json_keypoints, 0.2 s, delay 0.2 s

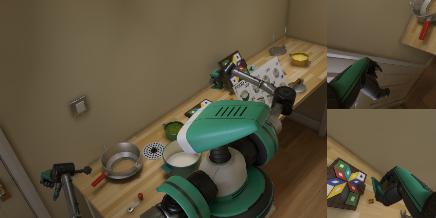R 541 -587 204, 7 -26 -96, 97 -20 13, 18, tips 16 24 124, 16 68 125, 7 45 63, -10 42 56, -22 42 51. L 538 468 247, 12 44 -89, -97 25 0, 36, tips 15 -12 124, 15 -81 126, 6 -44 74, -10 -40 66, -21 -39 60. Base. Camera -463 614 1245, 63 -49 -60, -68 -73 -12
{"right": {"points": [532.8, -556.0, 319.9, 523.0, -583.7, 202.0, 559.5, -591.2, 206.7], "thumb": [15.5, 24.2, 124.2], "index": [15.5, 68.2, 125.0], "middle": [6.6, 45.2, 62.5], "ring": [-10.1, 42.1, 56.1], "little": [-21.9, 41.7, 50.8]}, "left": {"points": [523.7, 415.1, 353.7, 510.9, 474.7, 246.7, 564.6, 460.6, 246.8], "thumb": [15.1, -11.8, 124.4], "index": [15.1, -81.3, 125.7], "middle": [6.4, -43.6, 74.1], "ring": [-9.8, -39.8, 66.0], "little": [-21.3, -38.7, 59.6]}, "base": [0.0, 0.0, 0.000]}

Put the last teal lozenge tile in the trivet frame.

{"right": {"points": [545.0, -531.7, 285.8, 533.0, -558.5, 169.0, 552.4, -569.5, 171.7], "thumb": [16.5, 38.0, 121.1], "index": [17.2, 55.1, 121.8], "middle": [6.6, 45.2, 62.4], "ring": [-10.6, 41.6, 56.8], "little": [-21.6, 41.8, 50.6]}, "left": {"points": [523.8, 415.0, 353.6, 510.8, 474.7, 246.6, 564.9, 460.5, 246.8], "thumb": [14.9, -11.3, 124.4], "index": [15.2, -81.4, 125.7], "middle": [6.4, -43.6, 74.2], "ring": [-9.8, -39.9, 66.2], "little": [-20.8, -38.8, 59.0]}, "base": [0.0, 0.1, 0.000]}
